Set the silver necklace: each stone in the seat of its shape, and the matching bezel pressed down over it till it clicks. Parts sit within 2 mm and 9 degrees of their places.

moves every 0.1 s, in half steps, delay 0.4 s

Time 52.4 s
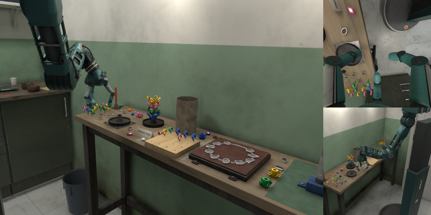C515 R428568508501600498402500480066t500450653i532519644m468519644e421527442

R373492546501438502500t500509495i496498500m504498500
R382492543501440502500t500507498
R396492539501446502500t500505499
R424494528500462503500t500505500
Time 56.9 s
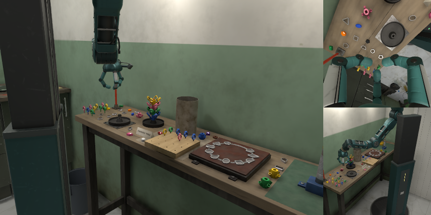C515 R440558551500600500444500417025t500479636i518510636m482511636e449508474

hold
hold
hold
R506506489500506500500
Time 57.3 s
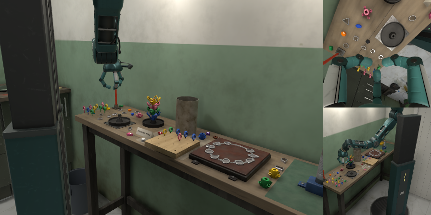C515 R441558551500600500444500417025t500479636i518510636m482511636e449508474

R513514474500512500500
R523528452500524500500
R534540432500534500500
R540548417500542500500
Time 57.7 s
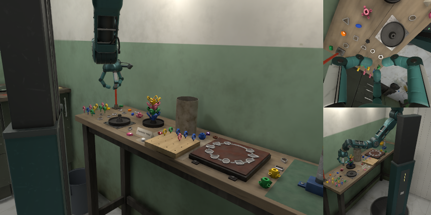C515 R440558551500600500444500417025t500479636i518510636m482511636e449508474

R545554408500548500500
R548556405500550500500
R548556405498550499500
R548556405497548500500
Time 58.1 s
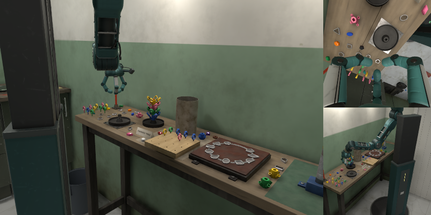C515 R445564541500600500431500428025t500479636i518510636m482511636e452514466

R546556407499548502500
R547556409500548500500
R543552414498544499500
R535540431498536499500
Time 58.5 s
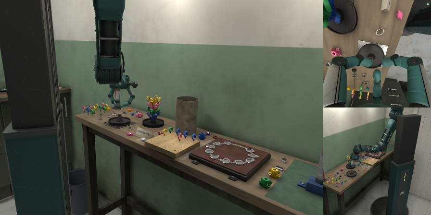C515 R455576521500600501409500458025t500479636i518510636m482511636e457523450

R523528452498526499500
R514516473498514499500
R506508489500506500500
hold
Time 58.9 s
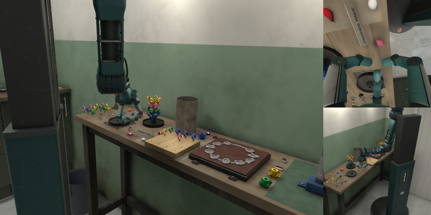C515 R465588501500600500400500493025t500479636i518510636m482511636e462528435

hold
R500500500
hold
hold
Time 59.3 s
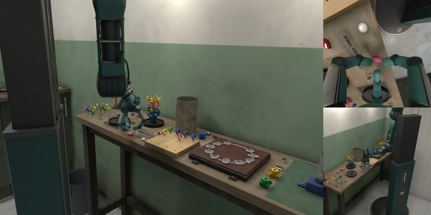C515 R469592494500600501400500506025t500479636i518510636m482511636e464529430

R498514499
R498526499
R500530497
R500528500
R500520500
R500510500
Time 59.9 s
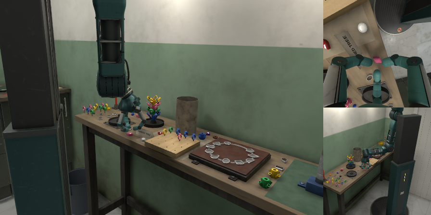C515 R469594494500600500400500506025t500479636i518511636m482511636e464529430

R500504500
hold
Rt500503500i498499500m502499500
R500502500497500500500t500505500i496498500m504498500
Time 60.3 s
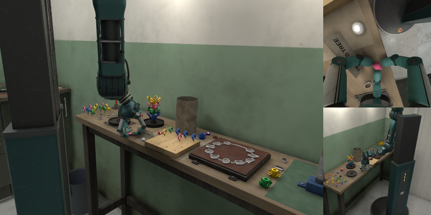C515 R469600493500600500400500506025t500479636i518510636m482511636e464529431

Rt500505500
R500502500500500500500t500504500i496498500m504498500
Rt500498500i499499500m499501500
R501502498t500500499i498499498m502499498
hold
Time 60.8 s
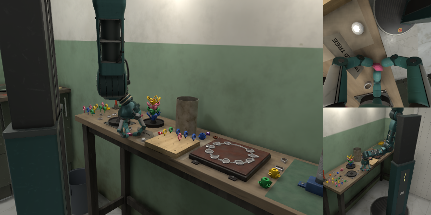C515 R469600493500600500400500506022t500482636i517510636m483510636e464529431

Ri498499499m503498499
hold
hold
R500490500
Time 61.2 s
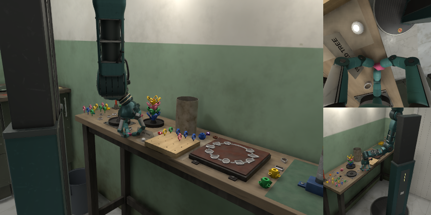C515 R469600494500600500400500506018t500483636i515508636m484509636e464529431

R501478498
R508460496500502500500
R522446492500506500500
R550450479500510500500
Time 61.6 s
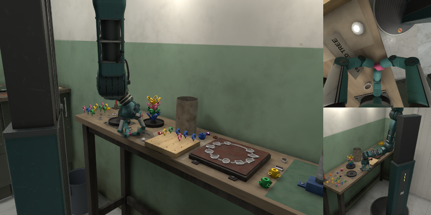C515 R469600493500600500400500506017t500484635i514508636m485509636e464529431

R580460464500512500500
R599470453500514500500
R606478447500514500500
R610484442500512500500
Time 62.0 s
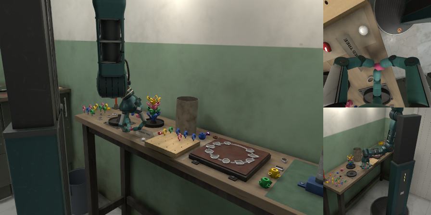C515 R471592493500600500400500508017t500484635i514508636m485509636e464529429

R610488442498512499500
R612494443500512497500
R613496445500512497500
R613498445500512497500
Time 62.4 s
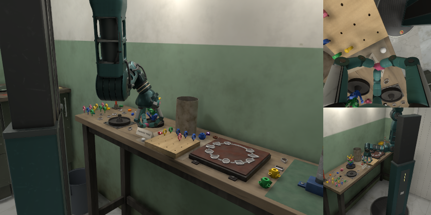C515 R491585483499600500402499518017t500484635i514508636m485509636e466530421

R614500447500512497500
R614502447500514497500
R615504446498514499500
R616506447498512499500
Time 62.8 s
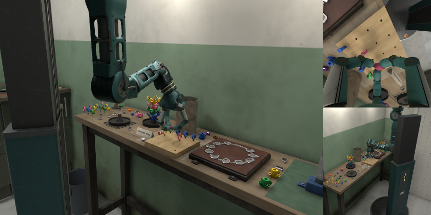C515 R518583469499600500404498528017t500484635i514508636m485509636e466530419

R615508449500512497500
R615510449500512497500
R614512447497512498500
R612514449497512498500
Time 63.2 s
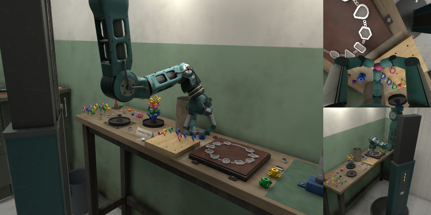C515 R540583458498600501407498536017t500484635i514508636m485509636e472529424

R606514454500512497500
R584512462501510498500
R558510475500506497500
R534506486
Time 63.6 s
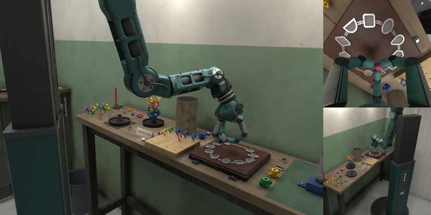C515 R565585446499600500410499545017t500484635i514508636m485509636e489526428

R517502495498502499500m503499498
R506500499
hold
Rt500500501i498498499
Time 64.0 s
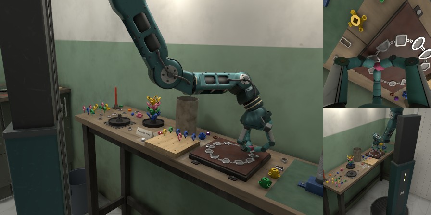C515 R583588438499600500414499551017t500484635i514508636m485509636e505520429

hold
hold
Rt500501500
Rm502499499
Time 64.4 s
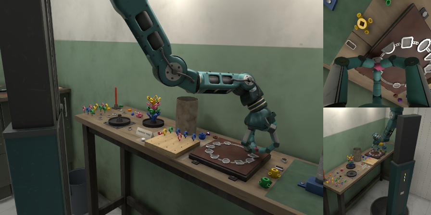C515 R585588437500600499414500552017t500484635i514508636m485508636e507518430

hold
hold
R499508502500494500500
R497514500501490498500
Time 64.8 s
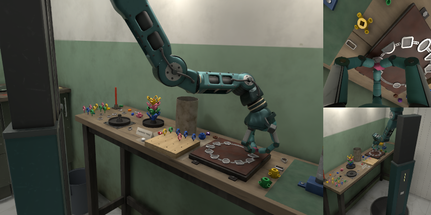C515 R585588437500600499414500552017t500484636i514508636m485508636e507518430

R496516499500492500500i498498498
R498514499
R502512501
R500508500i499499499
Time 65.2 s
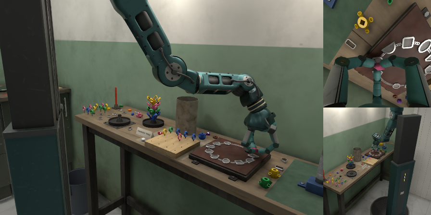C515 R585589437500600499413500549017t500484636i514508636m485508636e507518430

R500504500m501500500
Rt500499500i501500500m499500500
Rt500498500i501501500m499501500
Rt500497500i502501500m498501500
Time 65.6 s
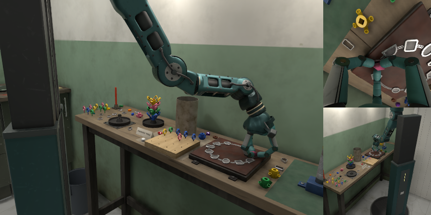C515 R585592437500600499412500547017t500484636i514508636m485508636e507518430

Rt500497500i502501500m498501500
Ri502501500
hold
hold
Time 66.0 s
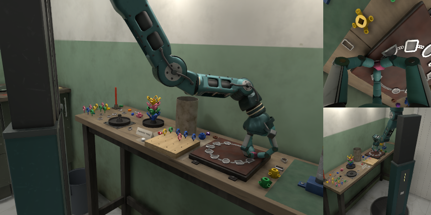C515 R585593437500600499412500547019t500483636i515509636m484509636e507518430

hold
R500484500
R499466502502498501500i499500500m501500500
R485452509502492501500
R465450521500484500500
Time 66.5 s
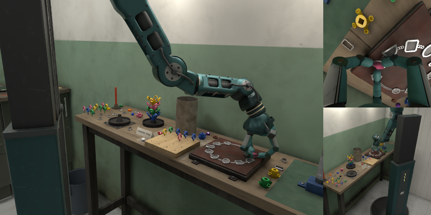C515 R585593437500600499412500547024t500480636i517510636m482510636e507518430

R436462541500478500500i500500501
R410480559500476500500m499500500
R393494570500474500500
R389500572500474500500
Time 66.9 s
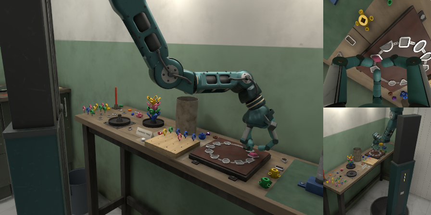C515 R583585438500600500410500543023t500480636i517510636m483510636e504520429

R389504572502476501500
R390506574503476500500
R390508574503476500500
R390508574502476501500
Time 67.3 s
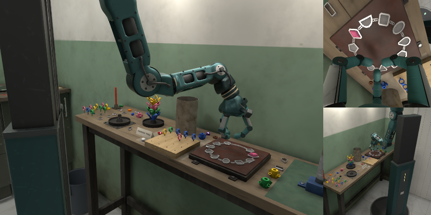C515 R563581452501600500403501525023t500480636i517510637m483510636e488526428

R389506575500476500500
R389504575501476498500
R389502578501476498500
R395502577500474500500
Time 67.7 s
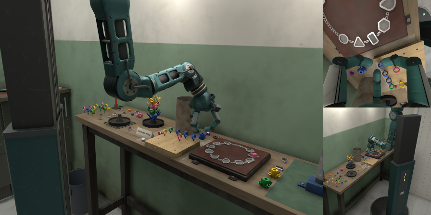C515 R539582467502600501400502507024t500480636i517510637m482510636e473529424

R409514576500474503500
R429532574499474507500
R458544559499478507500
R484546539499484504500
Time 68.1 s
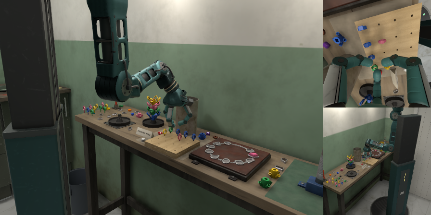C515 R515582484504600501401504489024t500480636i517510637m482510636e467530421

R497534520500490503500
R501516508
hold
hold
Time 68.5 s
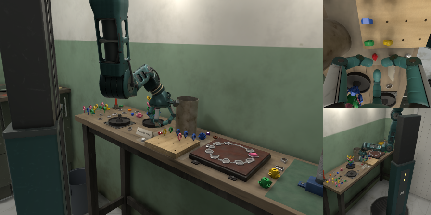C515 R502589497501600500404501471024t500480636i517510637m482510636e468529428

R500500500
hold
hold
R498514499500498500500
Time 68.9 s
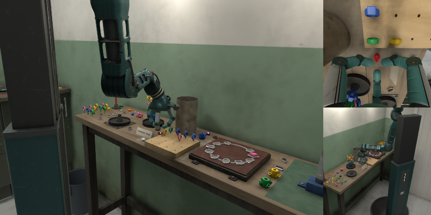C515 R502592499500600500405500469024t500480636i517510637m482510636e469529430

R498526499
R498530499
R500528500
R502520501
R500510500
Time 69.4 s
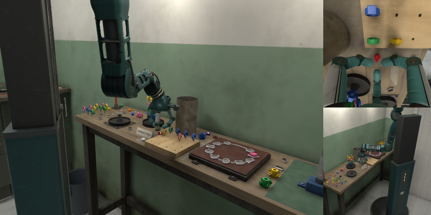C515 R501594499500600500405500468024t500480636i517510637m482510636e469529430

R500504500
Ri501500500
hold
Rt500503500i498499500m502499500
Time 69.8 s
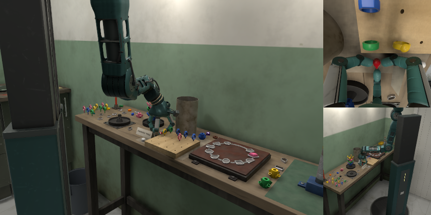C515 R501599499500600500405500468024t500480636i517510637m482510636e469529431

Rt500505500i496498500m504498500
hold
Rt500499500i501500500m504498500
Rt500501499i498499499m502499499
